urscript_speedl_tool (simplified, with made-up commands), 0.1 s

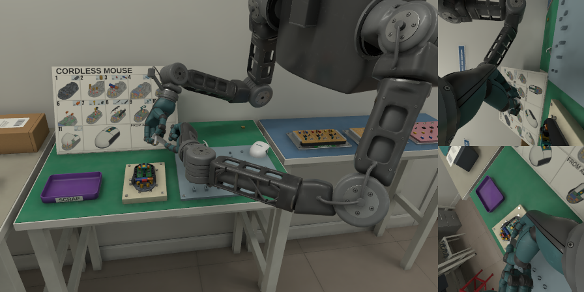R -166 460 817, 18 36 -91, -58 79 20, 9, tips 18 29 106, 18 63 108, 6 43 71, -10 41 63. L -124 467 820, -73 44 52, -32 46 -83, 2, tips 15 -34 124, 16 -59 125, 6 -44 74, -10 -41 65. Base. Camera 587, 2 50 87, 100 -5 0

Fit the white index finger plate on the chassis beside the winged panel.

right: speedl(in_tool([0.000, 0.000, 0.000, 0.00, 0.00, 0.00]), a=5)
right: rq_move(235)
right: set_thumb([0.000, 0.000, 0.000])
right: set_index([0.000, 0.000, 0.000])
right: set_middle([0.000, 0.000, 0.000])
right: set_ring([0.000, 0.000, 0.000])
left: speedl(in_tool([0.002, 0.000, -0.085, 0.00, 0.00, 0.00]), a=5)
left: rq_move(249)
left: set_thumb([0.000, 0.000, 0.000])
left: set_index([0.000, 0.000, 0.000])
left: set_middle([0.000, 0.000, 0.000])
left: set_ring([0.000, 0.000, 0.000])
set_base([0.000, 0.000, 0.00])
